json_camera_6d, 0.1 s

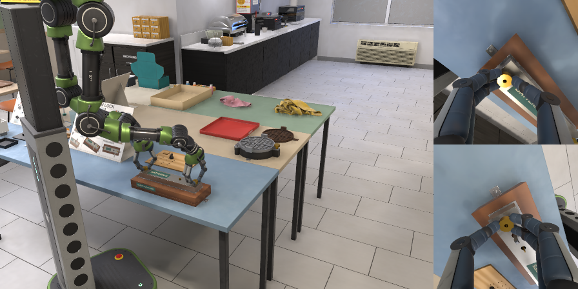R -94 156 1672, 0 92 40, -81 24 -54, 15, tips 0 -18 144, 12 15 145, -12 15 146. L -336 105 1802, 1 91 41, 98 -9 18, 15, tips 0 17 145, 12 -15 146, -12 -15 146. Base. Camera 902, -2 -92 -40
{"right": {"position": [-0.094, 0.156, 1.672], "rotation": [0.587, 0.322, -0.743, -0.809, 0.237, -0.537], "gripper": 0.015, "thumb": [0.000, -0.018, 0.144], "index": [0.012, 0.015, 0.145], "middle": [-0.012, 0.015, 0.146]}, "left": {"position": [-0.336, 0.105, 1.802], "rotation": [-0.203, -0.398, 0.895, 0.979, -0.087, 0.183], "gripper": 0.015, "thumb": [0.000, 0.017, 0.145], "index": [0.012, -0.015, 0.146], "middle": [-0.012, -0.015, 0.146]}, "base": [0.000, 0.000, 0.000]}

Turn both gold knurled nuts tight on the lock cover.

{"right": {"position": [-0.093, 0.155, 1.671], "rotation": [0.532, 0.330, -0.780, -0.847, 0.225, -0.482], "gripper": 0.016, "thumb": [0.000, -0.019, 0.144], "index": [0.012, 0.016, 0.145], "middle": [-0.012, 0.016, 0.146]}, "left": {"position": [-0.336, 0.104, 1.801], "rotation": [-0.137, -0.398, 0.907, 0.990, -0.071, 0.118], "gripper": 0.016, "thumb": [0.000, 0.019, 0.145], "index": [0.012, -0.017, 0.146], "middle": [-0.012, -0.017, 0.146]}, "base": [0.000, 0.000, 0.000]}
